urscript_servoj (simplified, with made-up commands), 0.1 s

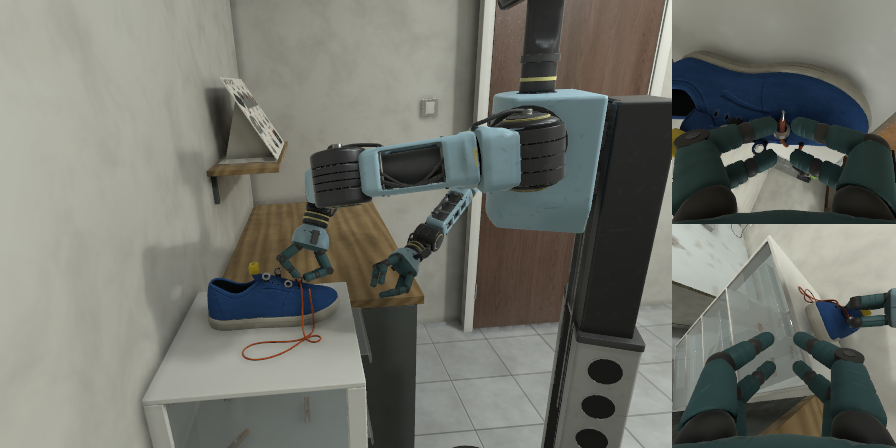R joints 26 55 -81 111 26 8 45, 356 -16 9, 36 88 -31, 63 2 78, 19, tips 19 -18 131, 19 18 131, -19 18 131, -19 -18 131. L joints 84 16 -105 81 -111 97 -79, 510 137 74, 11 48 -87, -81 -45 -36, 12, tips 19 14 109, 19 -14 109, -19 -14 109, -19 14 109. Torso joints 784. Base. Camera 112 880 500, 36 -88 -33, -93 -36 -5
right: servoj([0.4452, 0.9553, -1.4197, 1.9327, 0.4518, 0.1375, 0.7823])
right: rq_move(212)
right: set_thumb([0.019, -0.018, 0.131])
right: set_index([0.019, 0.018, 0.131])
right: set_middle([-0.019, 0.018, 0.131])
right: set_ring([-0.019, -0.018, 0.131])
left: servoj([1.4639, 0.2775, -1.8260, 1.4109, -1.9393, 1.6960, -1.3779])
left: rq_move(229)
left: set_thumb([0.019, 0.014, 0.109])
left: set_index([0.019, -0.014, 0.109])
left: set_middle([-0.019, -0.014, 0.109])
left: set_ring([-0.019, 0.014, 0.109])
set_torso([0.784])
set_base([0.000, 0.000, 0.0000])

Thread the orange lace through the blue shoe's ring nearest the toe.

right: set_thumb([0.019, -0.017, 0.131])
right: set_index([0.019, 0.017, 0.132])
right: set_middle([-0.019, 0.017, 0.132])
right: set_ring([-0.019, -0.017, 0.132])
left: servoj([1.4645, 0.2853, -1.8257, 1.4211, -1.9421, 1.6901, -1.3779])
left: rq_move(234)
left: set_thumb([0.019, 0.011, 0.109])
left: set_index([0.019, -0.012, 0.109])
left: set_middle([-0.019, -0.012, 0.109])
left: set_ring([-0.019, 0.011, 0.109])
set_base([0.000, 0.000, 0.0001])
